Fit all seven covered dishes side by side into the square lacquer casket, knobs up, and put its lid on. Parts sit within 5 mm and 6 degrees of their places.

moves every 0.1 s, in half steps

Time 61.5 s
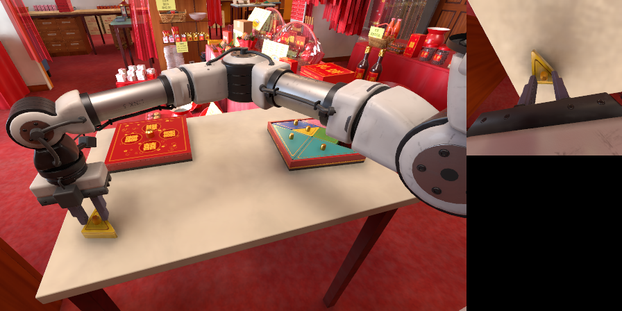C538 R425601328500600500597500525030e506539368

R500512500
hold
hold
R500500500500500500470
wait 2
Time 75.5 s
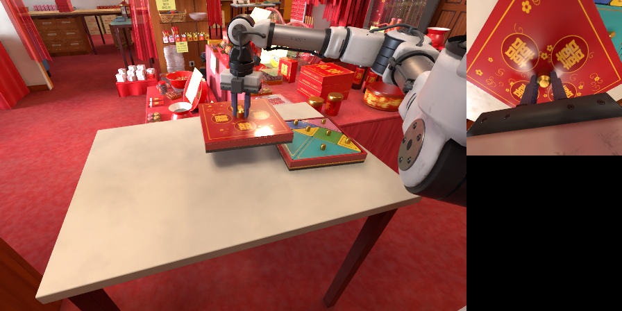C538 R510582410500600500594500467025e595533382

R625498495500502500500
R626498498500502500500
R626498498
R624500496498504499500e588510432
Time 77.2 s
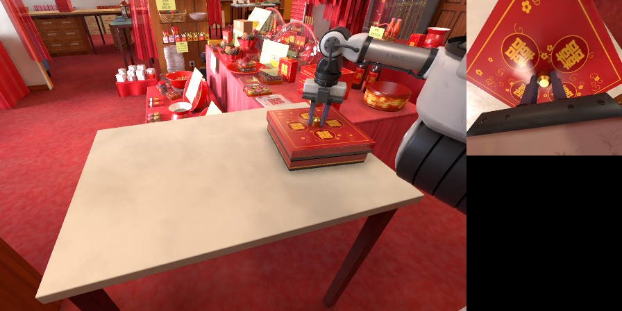C538 R566590409500600500593500463025e635540352

R499508502500502500500
R499512502
R500514500
R500514500
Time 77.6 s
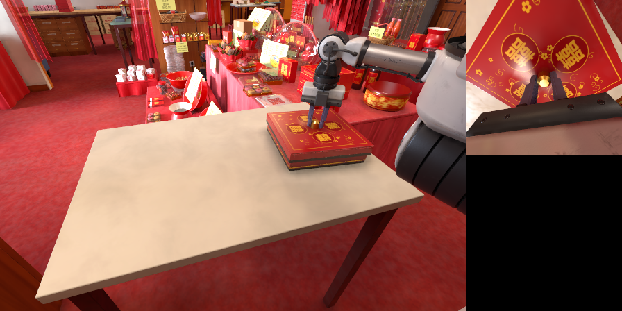C538 R566592409500600500593500463025e635541352

R500508500
R500504500
hold
hold
R500502500500500500517
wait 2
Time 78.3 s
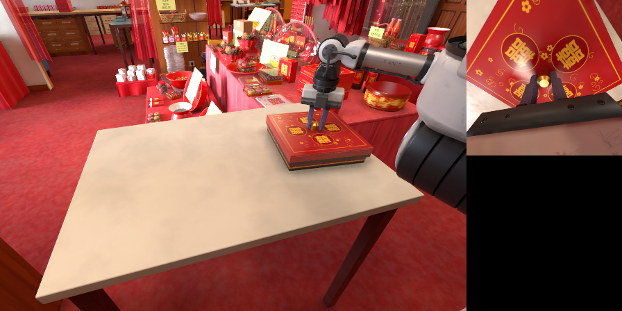C538 R566594409500600500593500463025e635541352

hold
hold
hold
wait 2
R500476500
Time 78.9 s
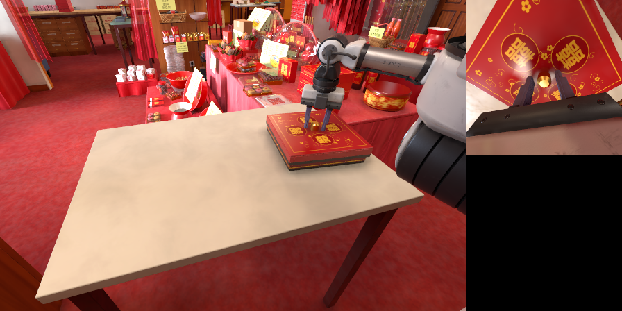C538 R566594409500600500593500463042e635542352

R501450498
R501424488
R500410476e504438491
R499406456e512424476
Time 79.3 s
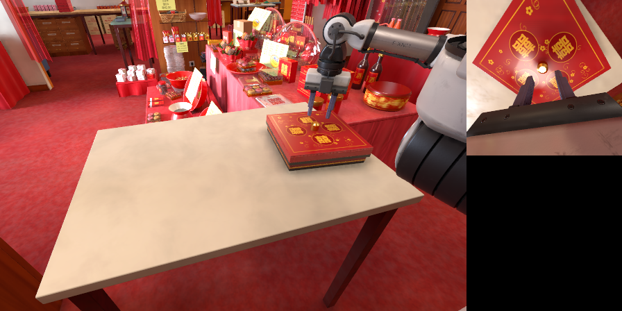C538 R566579406500600501593500463042e636533351

R498414440e516434467
R498436443e513456470
R499460456e508462474
R500480476e505472482
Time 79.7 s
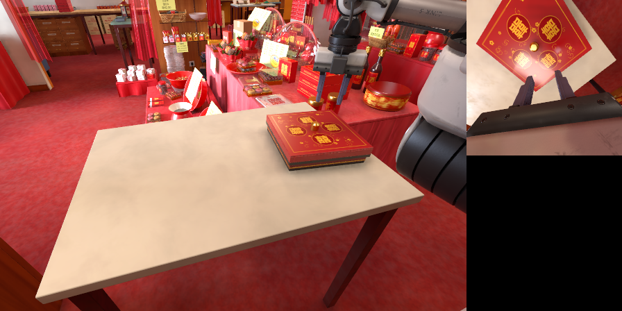C538 R565565395500600501593500463042e639521345

hold
hold
R500502500
hold
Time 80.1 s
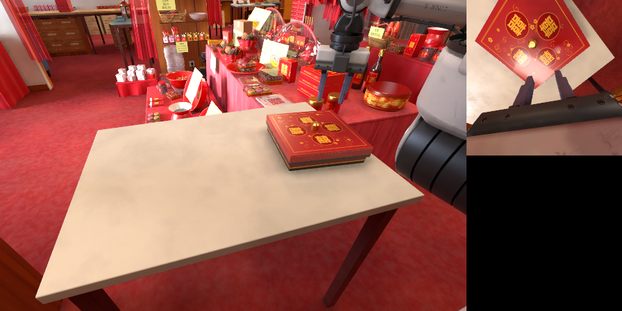C538 R565564394500600500593500463042e639520344

hold
hold
hold
hold
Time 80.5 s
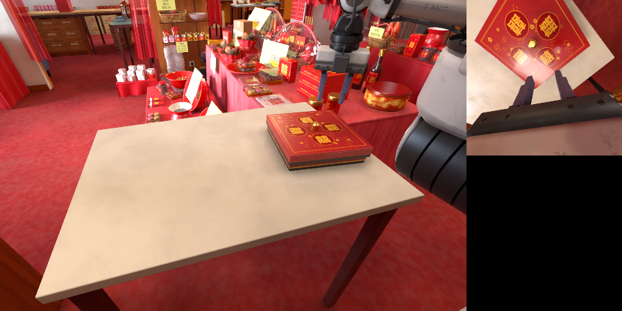C538 R565564394500600500593500463042e639520344

hold
hold
hold
hold
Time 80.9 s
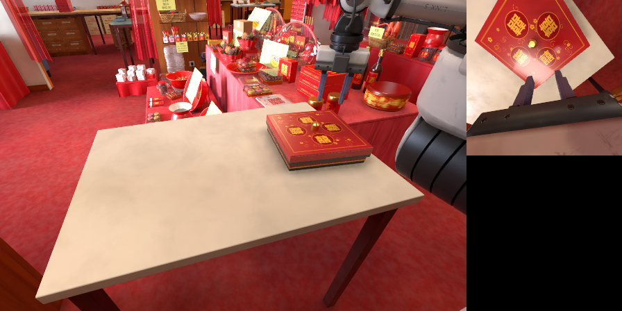C538 R565564394500600500593500463042e639520344

done
